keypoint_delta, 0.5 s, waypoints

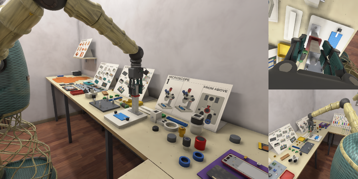R 13 232 852, 1 100 1, -76 1 -65, 48. Base. Camera 393, 0 25 97, 100 -2 0

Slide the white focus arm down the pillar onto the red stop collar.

R563487446514500511483499486 B500500500
